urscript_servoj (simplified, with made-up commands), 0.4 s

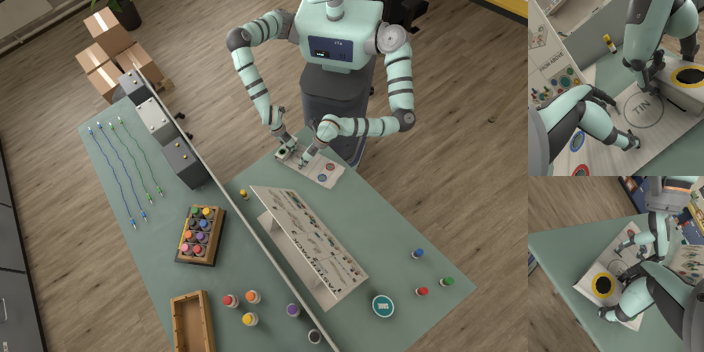R joints 127 38 -132 93 -43 29 140, 524 -55 28, -5 -23 -97, 32 92 -24, 29, tips 13 10 104, 13 68 105, 5 36 61. L joints 61 37 -45 102 68 -86 76, 555 39 13, -6 -21 -98, -96 29 -1, 45, tips 16 0 105, 13 -80 105, 5 -36 62. Torso joints 192. Base. Camera 1099 310 1092, -34 -34 -88, -40 90 -19
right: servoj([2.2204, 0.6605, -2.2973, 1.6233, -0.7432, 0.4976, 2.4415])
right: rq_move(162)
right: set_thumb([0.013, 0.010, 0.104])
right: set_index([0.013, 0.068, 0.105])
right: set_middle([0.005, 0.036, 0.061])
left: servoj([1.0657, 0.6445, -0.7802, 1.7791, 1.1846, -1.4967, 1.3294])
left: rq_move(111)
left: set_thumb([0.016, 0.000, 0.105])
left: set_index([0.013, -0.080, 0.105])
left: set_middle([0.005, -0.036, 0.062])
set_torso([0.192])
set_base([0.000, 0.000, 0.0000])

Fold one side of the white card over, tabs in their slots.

right: servoj([2.2137, 0.6564, -2.2967, 1.6128, -0.7436, 0.5070, 2.4360])
right: rq_move(170)
right: set_thumb([0.013, 0.012, 0.104])
right: set_index([0.013, 0.067, 0.104])
right: set_middle([0.005, 0.037, 0.064])
left: servoj([1.0602, 0.6403, -0.7864, 1.7686, 1.1782, -1.4921, 1.3244])
left: rq_move(124)
left: set_thumb([0.015, -0.002, 0.104])
left: set_index([0.012, -0.074, 0.105])
left: set_middle([0.005, -0.036, 0.063])
set_base([0.000, 0.000, 0.0001])
